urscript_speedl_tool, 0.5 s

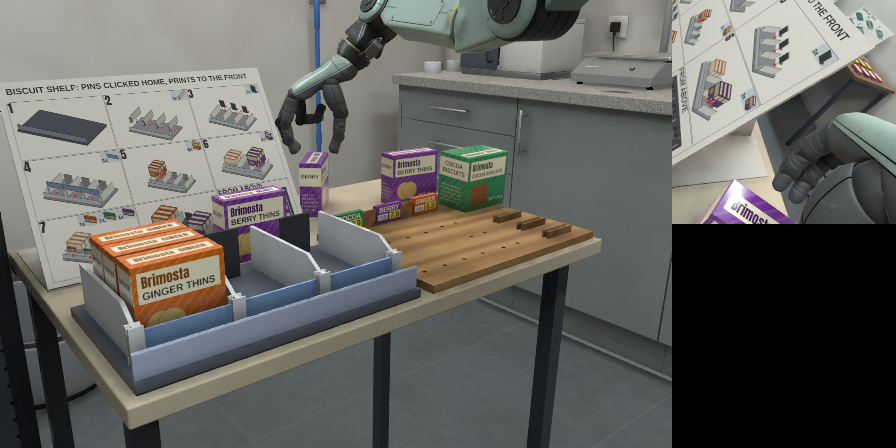R -42 225 1179, -1 100 0, -99 -1 11, 53, tips 19 20 149, 30 93 150, 8 93 150, -14 48 80. Base. Camera 1151, 0 31 95, 100 1 0

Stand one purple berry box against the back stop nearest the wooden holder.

speedl(in_tool([0.002, 0.001, 0.064, 0.02, -0.01, 0.00]), a=5)
rq_move(177)
set_thumb([0.000, 0.022, 0.000])
set_index([0.000, -0.022, 0.000])
set_middle([0.000, -0.020, 0.000])
set_ring([0.000, 0.000, 0.000])
set_base([0.000, 0.000, 0.000])
